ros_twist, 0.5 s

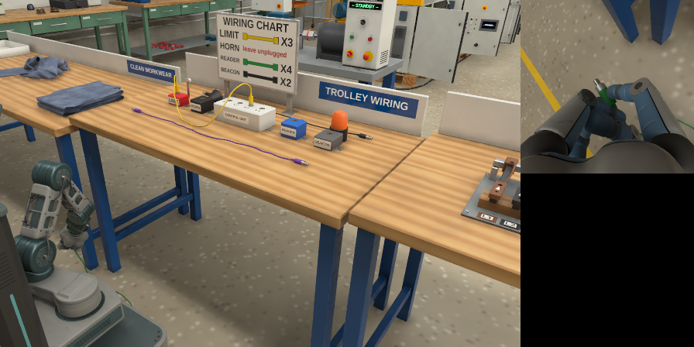R 293 422 336, 12 60 -79, -15 -77 -61, 0, tips 0 22 127, 12 0 155, 0 -18 95, -17 0 157. Base. Camera -477 -1098 1468, 73 50 -46, 57 -82 0

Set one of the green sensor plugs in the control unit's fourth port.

twist: {linear: {x: 0.000, y: 0.000, z: 0.076}, angular: {x: 0.00, y: 0.00, z: 0.00}}
gripper: {position: 0.000}
thumb: {thumb_x: 0.000, thumb_y: 0.000, thumb_z: 0.000}
index: {index_x: 0.000, index_y: 0.000, index_z: 0.000}
middle: {middle_x: 0.000, middle_y: 0.000, middle_z: 0.000}
ring: {ring_x: 0.000, ring_y: 0.000, ring_z: 0.000}
cmd_vel: {linear: {x: 0.000, y: 0.000}, angular: {z: 0.000}}
